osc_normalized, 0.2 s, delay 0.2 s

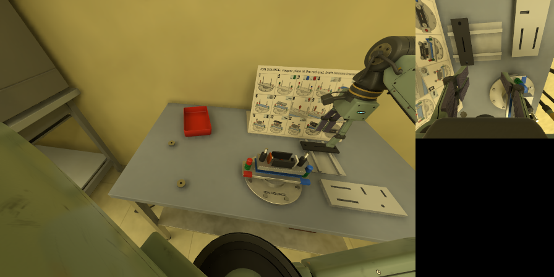R 746 -106 991, -1 1 -100, -94 -35 0, 66. Base. Head 33 45. Camera 224 44 1329, 59 39 -71, 55 -84 0

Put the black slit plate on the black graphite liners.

[0.172, -0.058, -0.168, -0.006, -0.009, 0.045, -0.11, 0.000, 0.000, 0.000, 0.000, 0.000]
